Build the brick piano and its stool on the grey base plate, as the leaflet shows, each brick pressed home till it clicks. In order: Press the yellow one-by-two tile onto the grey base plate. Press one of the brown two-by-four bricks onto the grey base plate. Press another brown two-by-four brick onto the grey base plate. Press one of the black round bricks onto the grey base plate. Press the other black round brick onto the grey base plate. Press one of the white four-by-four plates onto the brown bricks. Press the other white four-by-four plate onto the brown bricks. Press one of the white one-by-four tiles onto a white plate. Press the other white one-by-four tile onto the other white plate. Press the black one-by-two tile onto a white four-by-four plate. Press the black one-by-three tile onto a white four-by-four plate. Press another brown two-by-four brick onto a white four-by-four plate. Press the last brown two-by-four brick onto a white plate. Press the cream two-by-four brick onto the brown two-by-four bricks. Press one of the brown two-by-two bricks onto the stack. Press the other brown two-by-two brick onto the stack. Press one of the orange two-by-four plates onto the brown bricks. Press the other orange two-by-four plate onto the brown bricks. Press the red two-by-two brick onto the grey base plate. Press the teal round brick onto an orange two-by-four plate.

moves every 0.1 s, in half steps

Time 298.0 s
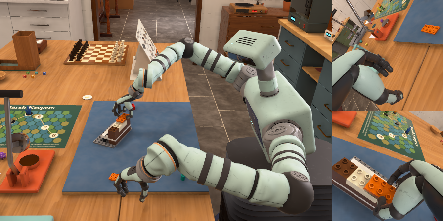C530 R458671529499596473409510540017t514518592i515557592m505537552e527613590 L479652401500600500590500457038t512486604i520436605m506435605e570623376

hold
R503500503
R501502501
R501504501
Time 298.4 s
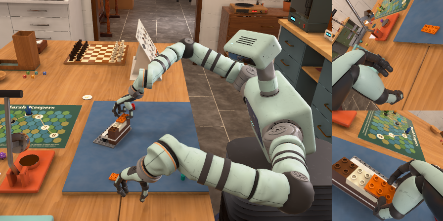C530 R459671529499596473409510540017t514518591i515557592m505537552e527613590 L479652401500600500590500457038t512486604i520436605m506435605e570623376

hold
R501506501
hold
Ri501490497
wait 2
R501502501t500505498i500495498
R501500501t500500501i500499500
R501498501t500499500i500501500
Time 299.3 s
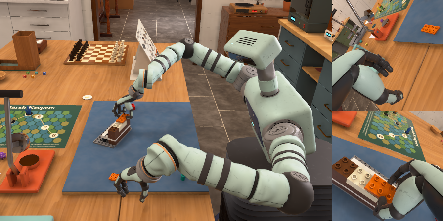C530 R459671529499596473409510540017t514518591i514558592m505537552e527613590 L479652401500600500590500457038t512486604i520436605m506435605e570623376

R501496501t500498500i500502500
R501486501t500497500i500503500
R504476501t500496500i500503500
R504480501i500504500m500499503
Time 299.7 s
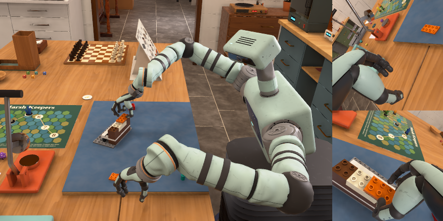C530 R458669529499596473409511540021t514515591i514561592m505537552e527612590 L479652401500600500590500457038t512486604i520436605m506435605e570623376

Rt500499499m500500505
Rm500500505
Rm500500505
Rm500500505
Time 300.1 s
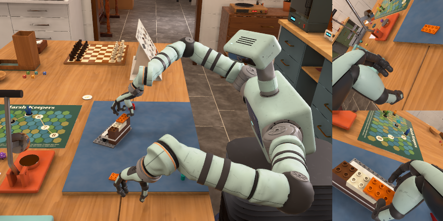C530 R458668529499596473409510540024t514514590i514564592m505537558e527612590 L479652401500600500590500457038t512486604i520436605m506435605e570623376

hold
R503498503
R504498504m500500501
hold
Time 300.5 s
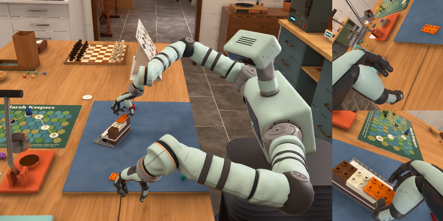C530 R459669529499596473409510540024t514514590i514564592m505537562e527612590 L479652401500600500590500457038t512486604i520436605m506435605e570623376

hold
hold
R502496504508500500500t500505500i500494499
R503496505517500499500t501511500i501488500
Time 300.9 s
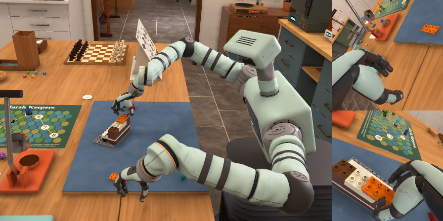C530 R459668530500598478409509541020t514516590i514561592m505537562e527611589 L479652401500600500590500457038t512486604i520436605m506435605e570623376

R506496505523500499500t501511500i501488500
R506496505524500500500t501508500i501490500
R505496507524500500500t500506500
R504498504521500500500t500505500
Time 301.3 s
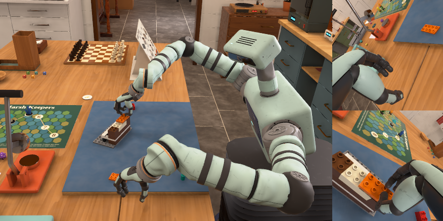C530 R459668531500600495409502541003t515527591i515549592m505537562e526609584 L479652401500600500590500457038t512486604i520436605m506435605e570623376

R504498501513500501500t500501500
R503500503506502500500t500499498i501494497m500500499
R503502503t500498500i500499500m500500501
R501504501t500501500m500500501
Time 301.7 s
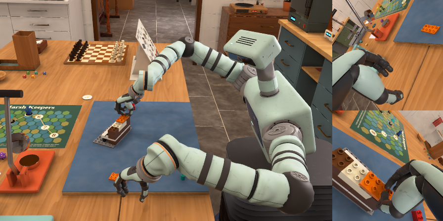C530 R460669531500600500409500542002t514527590i516546591m505537562e525608581 L479652401500600500590500457038t512486604i520436605m506435605e570623376

R501508501t501506498i501496498m500500499
R503508503t500502500i500501500m499500500
R503512503t500502500i500499500
R501514501t500503499i500499500m500500498
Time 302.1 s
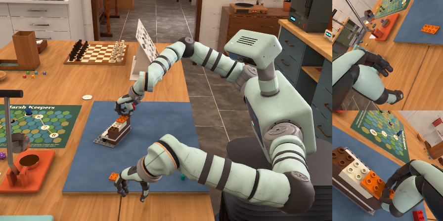C530 R460670531500600500409500542000t515531589i516545589m505537562e525609581 L479652401500600500590500457038t512486604i520436605m506435605e570623376

R501518501i500498500
R500520503m501500497
R501522501m500500497
R503524503i500500502
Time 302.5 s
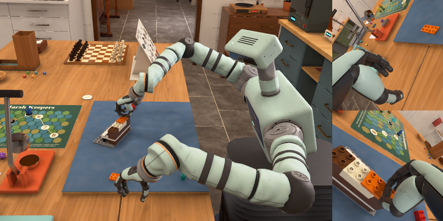C530 R460671531499600500409499542000t515533587i517543587m505537558e525610581 L479652401500600500590500457038t512486604i520436605m506435605e570623376

R503526503m500500497
R503528503
Rt501502501i500499502m500500498
Rt501503501i500498502m500500498
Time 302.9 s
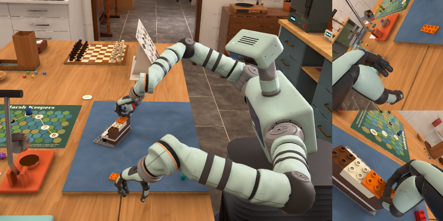C530 R460671531499600500409499542000t515534586i517544586m505537555e525610581 L480652401500600500590500457038t512486604i520436605m506435605e569623376

R501518501i500497502m500500498
R501506501m500500498
R501498501i500497501m500501498
R503488503i500498501
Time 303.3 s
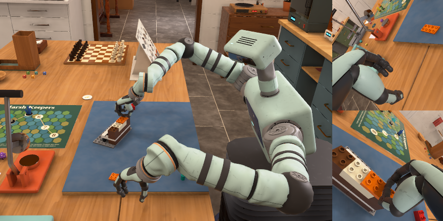C530 R459671531500600500409500542000t515533588i517543588m505537553e525610581 L479652401500600500590500457038t512486604i520436605m506435605e569623376

R503480503t501502500i500500501e505490497
R504474501t500497502i499505503m500499510e505488497
R506480502e500496494
Ri499504502e497502495
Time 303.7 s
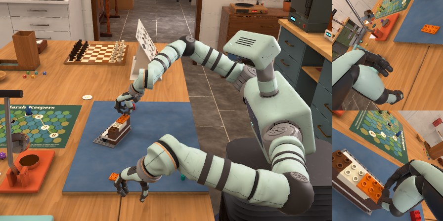C530 R460667531500600500409500542000t515532589i516546591m505536560e526607581 L479652401500600500590500457038t512486604i520436605m506435605e570623376

Rm500500502
R501500501
hold
hold
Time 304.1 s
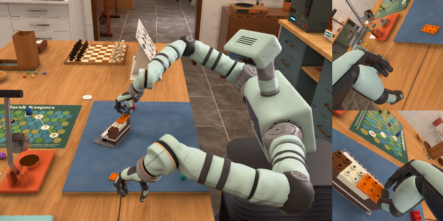C530 R460667531500600500409500542000t515531590i515548592m505536562e526607581 L479652401500600500590500457038t512486604i520436605m506435605e570623376

R501482501
R504462504500498500500
R514448515500496500500
R524438527500492500500
